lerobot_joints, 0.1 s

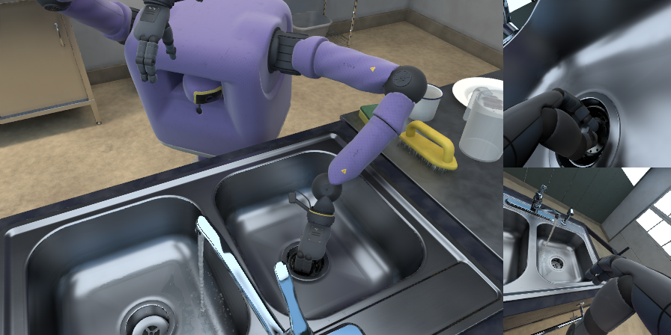R joints 137 5 -74 99 -89 106 -86, 412 42 636, 0 0 -100, 100 0 0, 83, tips 17 -11 104, 26 92 107, 7 92 107. L joints -55 109 26 112 25 -31 87, 495 418 206, 1 0 -100, -100 -4 -1, 0, tips 17 -34 104, 26 -46 105, 7 -46 105. Torso joints 228. Camera 1068 487 1027, -70 -26 -67, -34 94 0
{"right_j1.pos": 136.6, "right_j2.pos": 5.3, "right_j3.pos": -74.1, "right_j4.pos": 99.3, "right_j5.pos": -89.5, "right_j6.pos": 105.8, "right_j7.pos": -86.2, "right_grip.pos": 100, "right_thumb_x.pos": 16.7, "right_thumb_y.pos": -10.8, "right_thumb_z.pos": 104.2, "right_index_x.pos": 26.3, "right_index_y.pos": 91.7, "right_index_z.pos": 106.6, "right_middle_x.pos": 7.2, "right_middle_y.pos": 91.8, "right_middle_z.pos": 106.6, "left_j1.pos": -55.3, "left_j2.pos": 109.3, "left_j3.pos": 25.8, "left_j4.pos": 111.8, "left_j5.pos": 25.5, "left_j6.pos": -30.5, "left_j7.pos": 87.2, "left_grip.pos": 0, "left_thumb_x.pos": 16.9, "left_thumb_y.pos": -33.5, "left_thumb_z.pos": 103.9, "left_index_x.pos": 26.3, "left_index_y.pos": -46.0, "left_index_z.pos": 105.0, "left_middle_x.pos": 7.2, "left_middle_y.pos": -46.0, "left_middle_z.pos": 105.0, "t1.pos": 228.5}

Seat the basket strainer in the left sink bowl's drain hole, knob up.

{"right_j1.pos": 136.6, "right_j2.pos": 5.3, "right_j3.pos": -74.2, "right_j4.pos": 99.3, "right_j5.pos": -89.5, "right_j6.pos": 105.8, "right_j7.pos": -86.2, "right_grip.pos": 100, "right_thumb_x.pos": 16.7, "right_thumb_y.pos": -10.8, "right_thumb_z.pos": 104.2, "right_index_x.pos": 26.3, "right_index_y.pos": 91.7, "right_index_z.pos": 106.6, "right_middle_x.pos": 7.2, "right_middle_y.pos": 91.7, "right_middle_z.pos": 106.6, "left_j1.pos": -55.3, "left_j2.pos": 109.3, "left_j3.pos": 25.8, "left_j4.pos": 111.8, "left_j5.pos": 25.5, "left_j6.pos": -30.5, "left_j7.pos": 87.2, "left_grip.pos": 0, "left_thumb_x.pos": 15.9, "left_thumb_y.pos": -44.5, "left_thumb_z.pos": 99.9, "left_index_x.pos": 26.3, "left_index_y.pos": -37.9, "left_index_z.pos": 100.9, "left_middle_x.pos": 7.2, "left_middle_y.pos": -42.7, "left_middle_z.pos": 103.6, "t1.pos": 228.4}
